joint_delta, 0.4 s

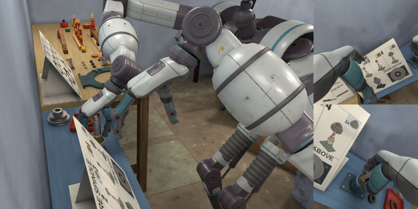R joints 134 32 -114 118 -127 71 -82, 693 -10 116, 0 -1 -100, 100 -2 0, 34, tips 22 31 153, 34 85 154, 9 85 154. L joints 90 61 -31 128 66 -102 48, 628 298 333, 0 0 -100, -100 0 0, 119, tips 22 14 152, 30 -130 154, 6 -130 154. Torso joints 401. Base. Camera 841 833 703, -36 -80 -48, -92 39 4

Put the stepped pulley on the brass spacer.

R531509524506545514474513t500494500i500508500m500507500
